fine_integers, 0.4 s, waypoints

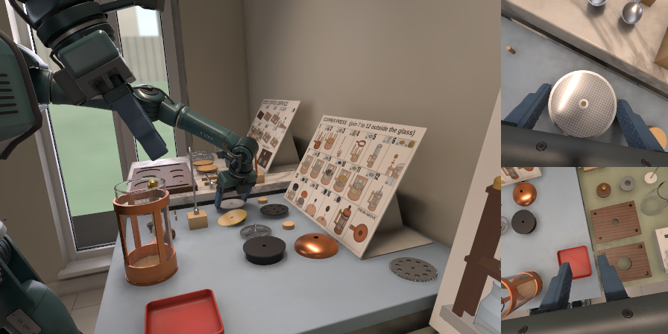R 362 -289 308, 44 0 -90, 1 -100 0, 34. L 563 263 22, -14 50 -85, 97 26 -1, 85. Base. Camera 367 -678 367, 26 93 -24, 96 -29 -6
36160,-28910,30848,-30609,-138,-7013,3449,56316,26275,2203,-16275,-21157,-4463,8501,0,0,0

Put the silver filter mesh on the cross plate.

36179,-28900,30842,-30608,-137,-7012,3449,56299,26053,4615,-16927,-20814,-4483,8248,14,7,-1
